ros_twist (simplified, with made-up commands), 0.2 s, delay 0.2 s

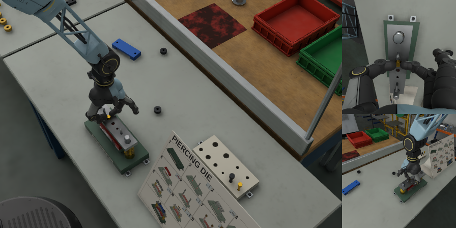R 553 24 978, -6 -3 -100, 98 20 -7, 8, tips 0 -19 156, 30 95 176, 0 13 159, -30 95 176. Base. Camera 389 -820 2118, 26 54 -80, 90 -43 0

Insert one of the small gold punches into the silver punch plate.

twist: {linear: {x: 0.000, y: -0.002, z: 0.016}, angular: {x: 0.00, y: 0.00, z: 0.00}}
gripper: {position: 0.010}
thumb: {thumb_x: 0.000, thumb_y: -0.005, thumb_z: 0.000}
index: {index_x: 0.000, index_y: 0.000, index_z: 0.000}
middle: {middle_x: 0.000, middle_y: 0.007, middle_z: 0.003}
ring: {ring_x: 0.000, ring_y: 0.000, ring_z: 0.000}
cmd_vel: {linear: {x: 0.000, y: 0.000}, angular: {z: 0.00}}
